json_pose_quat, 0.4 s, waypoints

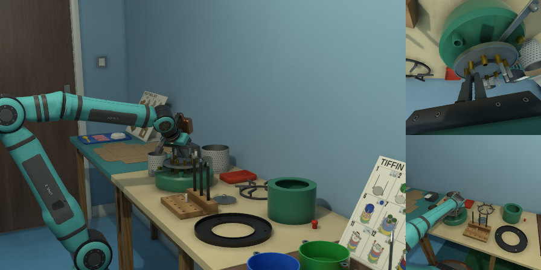R 480 -66 145, 62 17 -77, -26 97 0, 7. Camera -799 -1504 614, 68 71 -20, 72 -70 -2
{"arm": {"position": [0.480, -0.066, 0.145], "rotation": [0.340, -0.122, 0.931, 0.045], "gripper": 0.007}}

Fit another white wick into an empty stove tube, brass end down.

{"arm": {"position": [0.480, -0.066, 0.144], "gripper": 0.022}}
